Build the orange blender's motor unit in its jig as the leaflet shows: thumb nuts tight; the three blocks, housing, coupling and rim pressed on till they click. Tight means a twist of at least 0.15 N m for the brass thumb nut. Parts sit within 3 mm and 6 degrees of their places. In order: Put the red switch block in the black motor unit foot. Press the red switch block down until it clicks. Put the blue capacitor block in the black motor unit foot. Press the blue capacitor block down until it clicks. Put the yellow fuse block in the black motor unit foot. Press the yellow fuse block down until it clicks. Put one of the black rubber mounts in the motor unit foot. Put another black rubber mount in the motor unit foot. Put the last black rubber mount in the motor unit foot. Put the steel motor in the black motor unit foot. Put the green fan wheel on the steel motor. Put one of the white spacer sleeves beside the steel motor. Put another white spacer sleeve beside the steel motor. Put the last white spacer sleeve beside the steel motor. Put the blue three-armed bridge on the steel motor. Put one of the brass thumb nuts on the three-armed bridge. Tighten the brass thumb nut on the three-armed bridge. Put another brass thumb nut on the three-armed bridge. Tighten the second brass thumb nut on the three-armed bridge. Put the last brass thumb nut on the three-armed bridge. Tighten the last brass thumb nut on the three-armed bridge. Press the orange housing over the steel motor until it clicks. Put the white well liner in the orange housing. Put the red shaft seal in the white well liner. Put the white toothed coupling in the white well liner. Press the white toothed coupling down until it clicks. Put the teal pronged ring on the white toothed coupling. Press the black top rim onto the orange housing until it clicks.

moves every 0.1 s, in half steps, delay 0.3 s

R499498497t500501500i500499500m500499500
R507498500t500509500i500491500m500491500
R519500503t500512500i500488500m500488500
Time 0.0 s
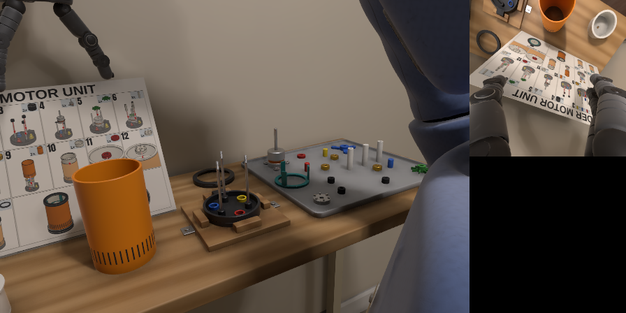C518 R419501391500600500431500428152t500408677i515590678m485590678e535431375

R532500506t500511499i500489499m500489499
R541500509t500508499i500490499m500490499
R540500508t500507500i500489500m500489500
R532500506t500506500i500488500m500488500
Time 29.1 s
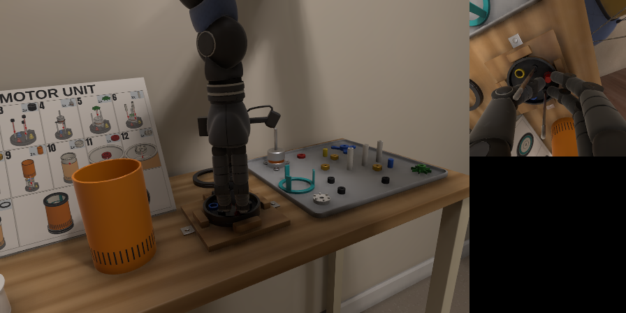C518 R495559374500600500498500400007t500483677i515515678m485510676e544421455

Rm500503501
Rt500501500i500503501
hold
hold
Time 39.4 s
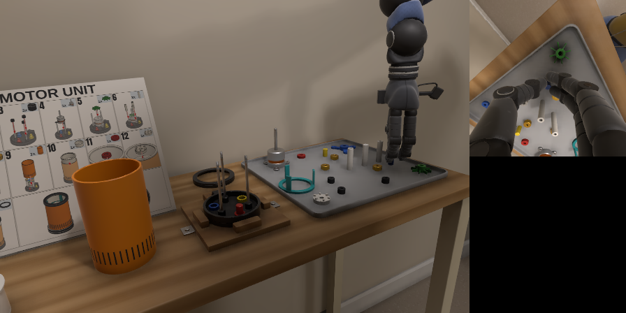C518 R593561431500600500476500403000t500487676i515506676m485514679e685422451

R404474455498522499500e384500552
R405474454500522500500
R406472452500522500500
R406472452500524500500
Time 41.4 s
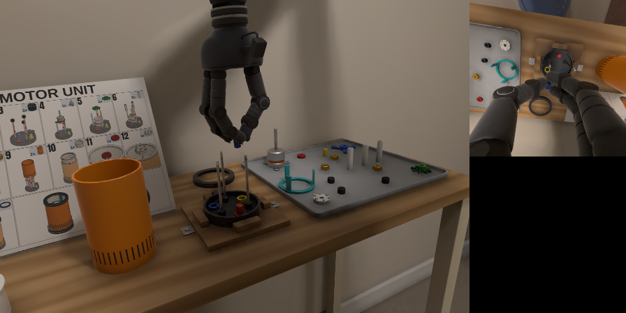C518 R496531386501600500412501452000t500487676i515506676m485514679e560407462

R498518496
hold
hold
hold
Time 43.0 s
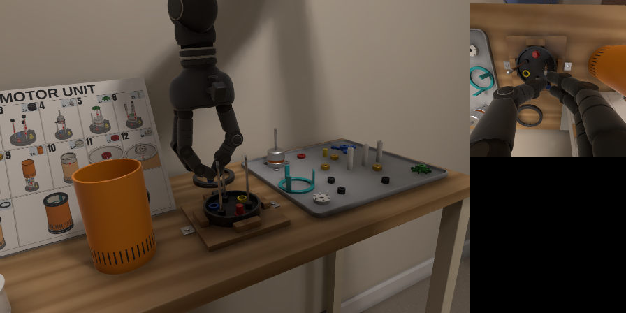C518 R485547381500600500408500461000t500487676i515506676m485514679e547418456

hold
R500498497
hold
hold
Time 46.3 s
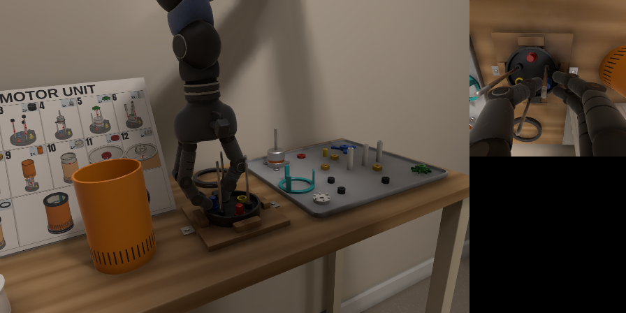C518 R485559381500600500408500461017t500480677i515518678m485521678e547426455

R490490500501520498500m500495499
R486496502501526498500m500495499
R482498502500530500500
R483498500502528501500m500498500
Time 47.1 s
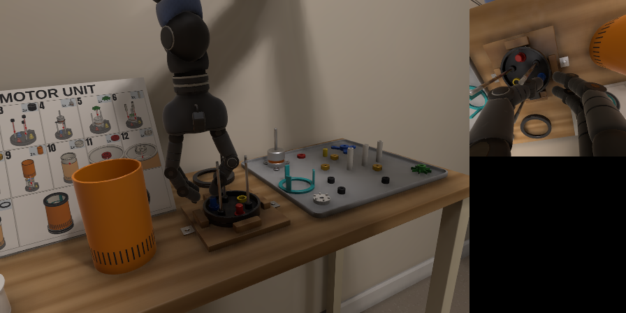C518 R480556382500600500401500486017t500480677i515518678m485519678e546427455

R500520497
R500518497
Rt500501501
hold
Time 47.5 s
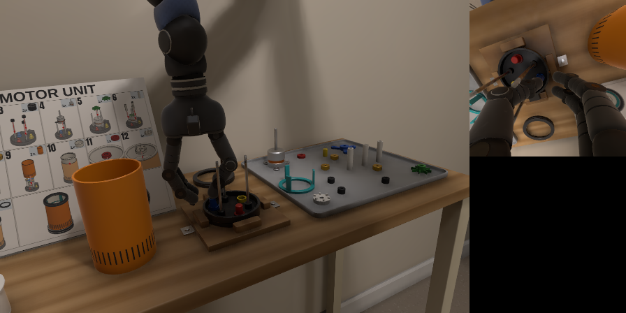C518 R480557382501600500400501491017t500479676i515518678m485519678e545427454

Rt500501502
hold
hold
R498498499
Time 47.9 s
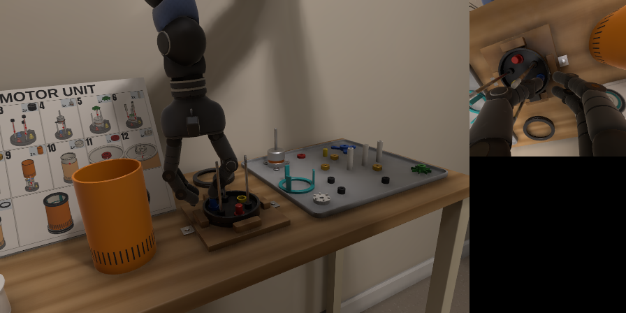C518 R480557382502600500400502491017t500479675i515518678m485519678e544428454

R498478499t500502502
R500444497e515462513
R501414496t500501500e510444510
R501398496t500499499e513432512
R504398498t500497499i500502500m500501500e512424511
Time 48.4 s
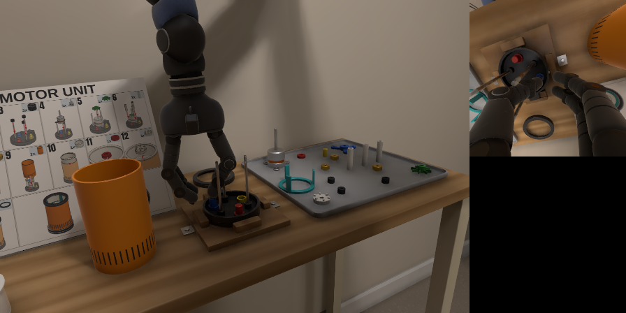C518 R479556382501600500400501491017t500479677i515518678m485519678e545427454

R522420518501494498500e527410514
R540446544500488500500e552422520
R561486559498486499500m500501500e581468534
R570510567498484499500
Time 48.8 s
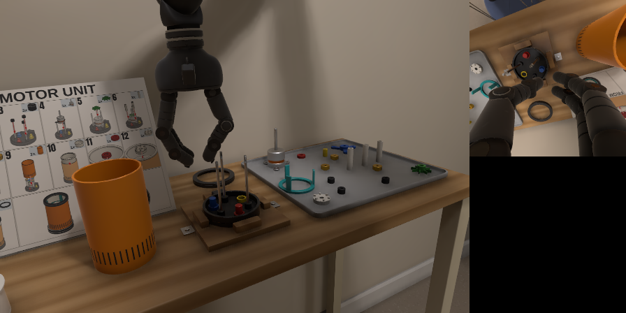C518 R480536382500600500400500491016t500480677i515519678m485519678e547412456

R572522571500480497500
R571524569501480498500e594510531
R570522568500482500500e605512529
R570522568500482500500e610530525
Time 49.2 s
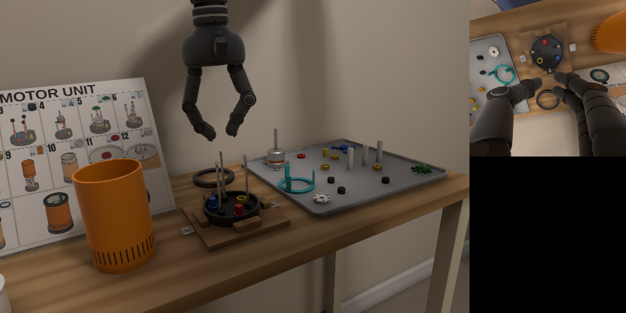C518 R492530395500600500402500480019t500478677i515520678m485520678e563402463

R572522567501482498500e608526521
R573522570501482498500e603512515
R573524570500482500500e606510510
R570522570500480500500e604510506
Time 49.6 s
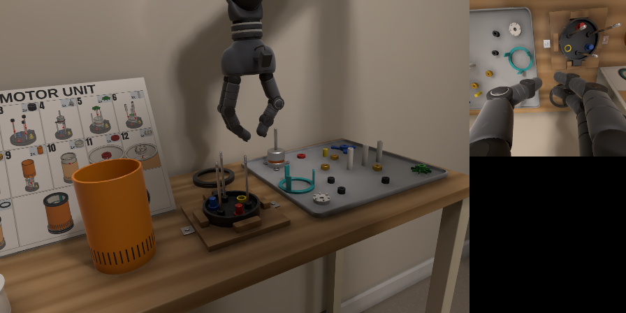C518 R507536411500600500406500466020t500478677i515520678m485520678e586405470

R568520569502480501500e598508501
R570522568502482501500e596510497
R571522569500482500500e598510494
R571522569501482498500e591510494
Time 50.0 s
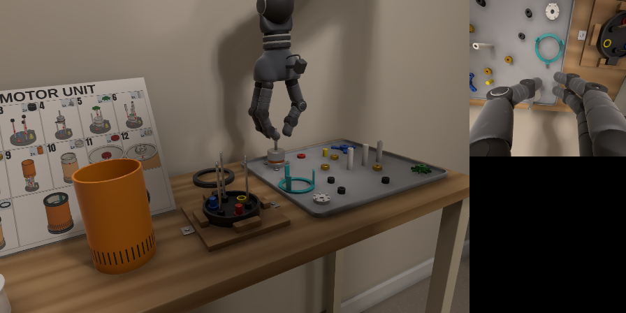C518 R524542427500600499412500452020t500478677i515520678m485520678e609407472

R573522570501482498500
R570522568500482500500
R566522562502484501500
R558520557502486501500
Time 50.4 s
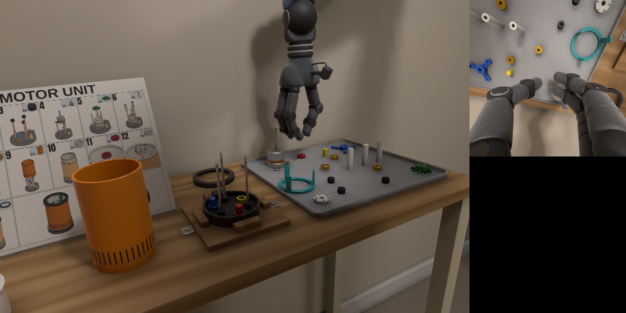C518 R539547444500600500420500440020t500478677i515520678m485520678e630409471

R540522536503490500500
R522522518503494500500e522526494
R508512506e514526495
R503502500e507512497
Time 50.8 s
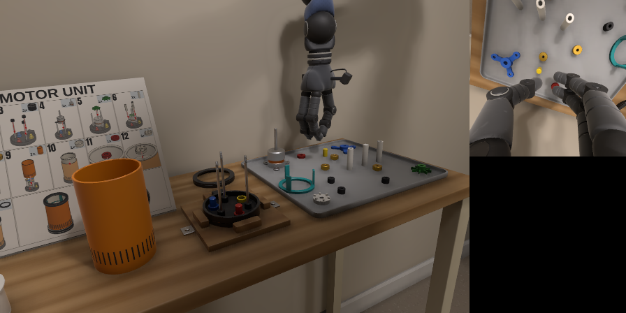C518 R554553459500600499428499430020t500478677i515520678m485520678e646411468

R498496496500500500500
R498498496
hold
hold
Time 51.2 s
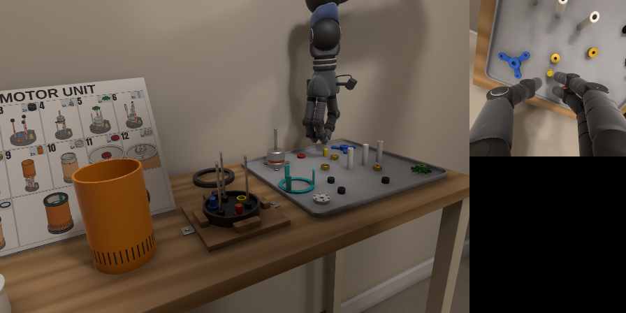C518 R557556462500600500430500428020t500478677i515520678m485520678e650414467

hold
R499516494e500520500
R499532492e494528501
R499532492e493518503
R498522496
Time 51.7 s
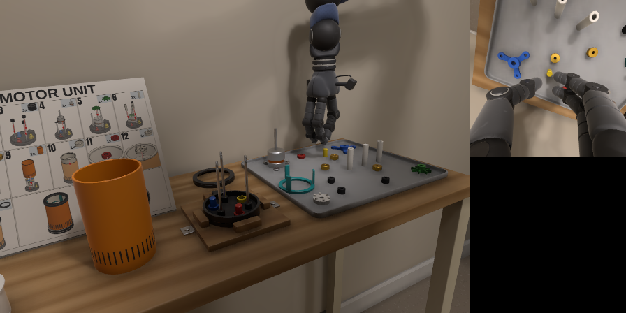C518 R557557462500600500430500428020t500478677i515520678m485520678e649414467

hold
R501502496
Rt500505500i500496500m500495500
R501496498t500506500m500494500
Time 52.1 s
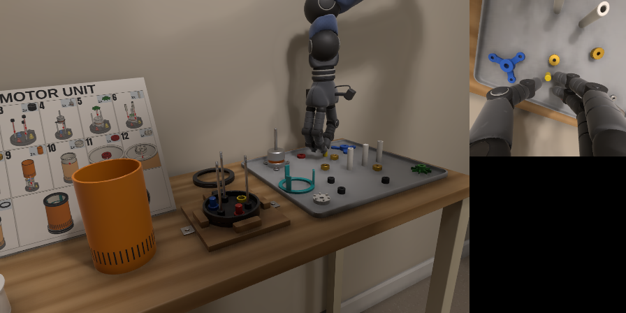C518 R556564461500600500430500428020t500478677i515520678m485520678e647418467

Rt500506500i500496500
Rt500506499i500495500m500494499
Rt500506500m500494500
Rt500505500i500495500
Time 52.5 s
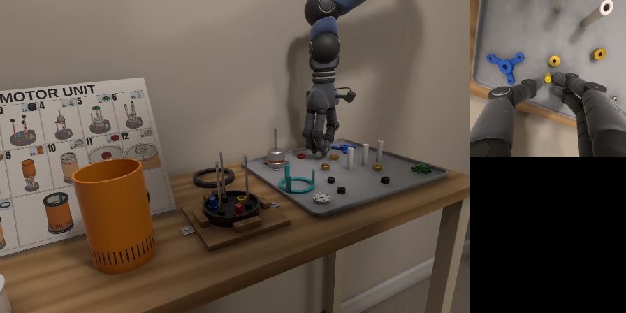C518 R556564461500600500430500428013t500482677i515518678m485517678e647419467

Rt500499500i500501500m500495500
Rt500502499i500497499m500499499
Rt500506497i500495498m500498498
Rt500507497i500494498m500498498
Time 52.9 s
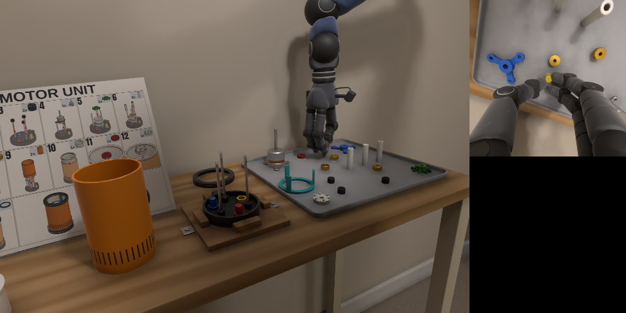C518 R556564461500600500430500428004t500487677i515515679m485510678e647419467

Ri500494498
Ri500493498
hold
hold
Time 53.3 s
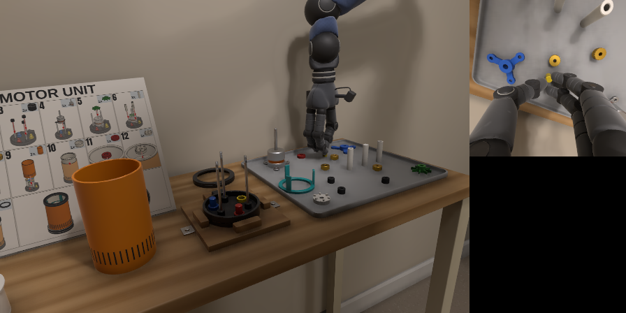C518 R556564461500600500430500428001t500488676i515515678m485507677e647419467

R500484497
R498470496500498500500
R491462486500484500500
R479460470500468500500
